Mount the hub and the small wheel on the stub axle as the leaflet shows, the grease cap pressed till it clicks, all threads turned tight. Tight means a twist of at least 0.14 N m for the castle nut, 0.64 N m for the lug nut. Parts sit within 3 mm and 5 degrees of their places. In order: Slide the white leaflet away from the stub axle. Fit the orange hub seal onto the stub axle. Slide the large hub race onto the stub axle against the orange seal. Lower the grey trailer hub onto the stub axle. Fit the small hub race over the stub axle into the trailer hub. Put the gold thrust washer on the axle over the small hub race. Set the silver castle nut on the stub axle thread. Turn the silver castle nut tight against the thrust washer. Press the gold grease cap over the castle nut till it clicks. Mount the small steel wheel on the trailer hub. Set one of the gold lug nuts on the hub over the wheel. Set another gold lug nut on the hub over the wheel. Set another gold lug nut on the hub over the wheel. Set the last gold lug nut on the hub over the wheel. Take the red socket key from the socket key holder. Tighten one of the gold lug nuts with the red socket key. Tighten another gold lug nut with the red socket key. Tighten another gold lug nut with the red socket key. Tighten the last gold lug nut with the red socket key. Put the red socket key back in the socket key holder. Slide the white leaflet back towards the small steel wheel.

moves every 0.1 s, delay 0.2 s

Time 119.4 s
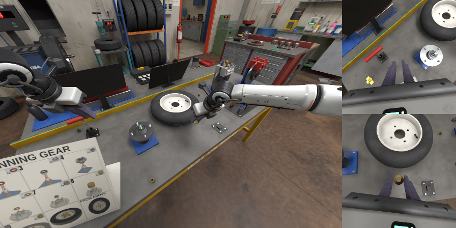C543 R529613359484591539592500539035e600534291 L415585336499591541600501500020e369526250 E500543

R450487491500491501500
R451487491500490500500
R450487490500490500500
R450488490500490500500e465494510
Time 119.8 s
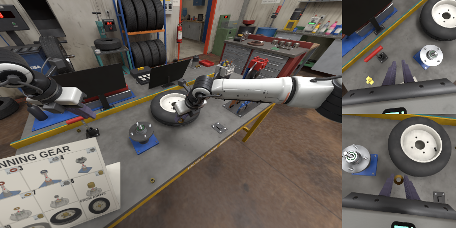C543 R507607354478591536585500552035e587532297 L415585336499591541600501500020e369526250 E500543

R450488490500490501500e465493508
R450487491500491501500
R450486491501491501500
R450487490501490500500
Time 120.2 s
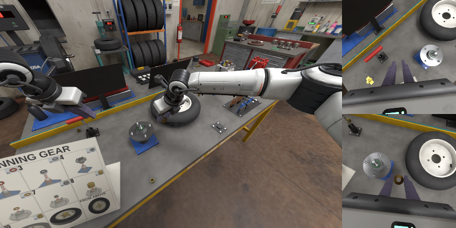C543 R487602351473591533578500563035e576530300 L415584336499591541600501500020e369525250 E500543

R452489490500490500500
R461499492500492500500
R472509494500495501500
R485513497
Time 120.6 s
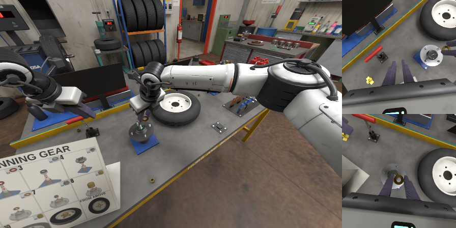C543 R464597346469591528567500574035e555530301 L416584336499591542600501500020e369525250 E500543

R496513499
R500508500501500500500
hold
hold
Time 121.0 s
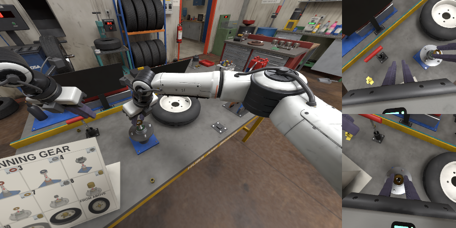C543 R460602345468590528566500575035e552533301 L415584336499591541600501500020e369525250 E500543

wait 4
R501501501
R501504501
R501506501
R501506501
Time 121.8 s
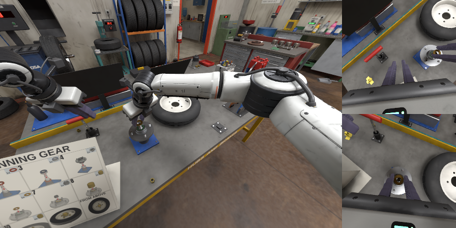C543 R460602345468590528566500576035e552533301 L415584336499591541600501500020e369525250 E500543

R501506500
R500506500
R500505500
R500505500
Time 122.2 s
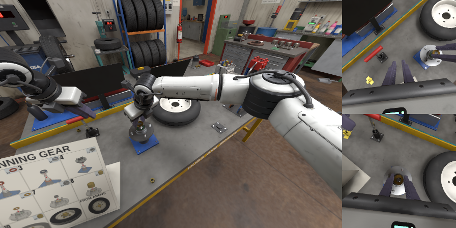C543 R461605345467590528566500576035e552534301 L415584336499591541600501500020e369525250 E500543

R500506500
R500506500
R500505500
R500505500
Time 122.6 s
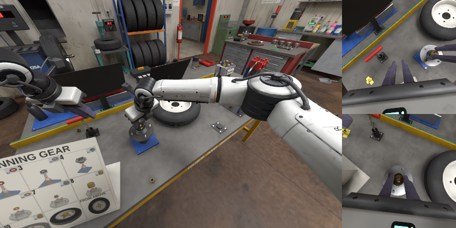C543 R461608345468590528566500576035e552536301 L415584336499591541600501500020e369525250 E500543

R500506500
R500505500
hold
hold
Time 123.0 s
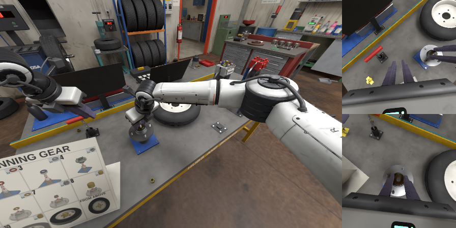C543 R460610345468590528566500575035e552537301 L415584336499591542600501500020e369525250 E500543

R500501500499500499515
hold
R500501500500500500500
R500501500
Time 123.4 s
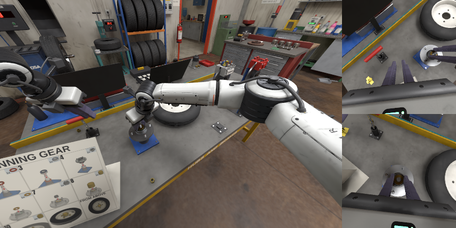C543 R460610345468591528566500575035e551537301 L415584336499591542600501500020e369525250 E500543

hold
hold
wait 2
R500495500 L503494499
R501487500 L507487498
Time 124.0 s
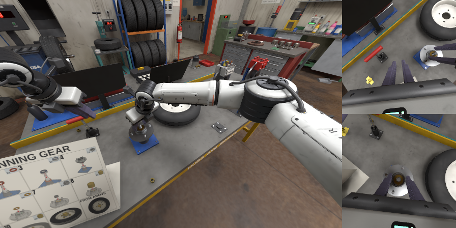C543 R461610345468591527566501576050e552537301 L415584336499591542600501500020e369525250 E500543

R504475500 L514476496
R511468499500502500500 L519467493
R527471497500506500500 L521462492
R542478495500509500500 L520464493e508480507
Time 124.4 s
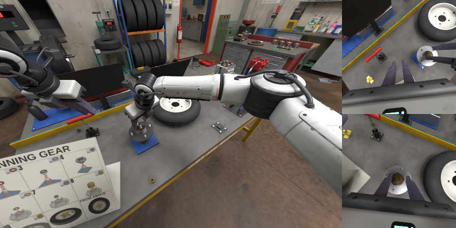C543 R463601345468591528567500575050e555532301 L421574334499591542600501500020e370522252 E500543

R549482495500511500500 L516473495500500499500
R550484495500511500500 L510483496
R549484495499511499500e541483490 L504493498
R549484494499511499500
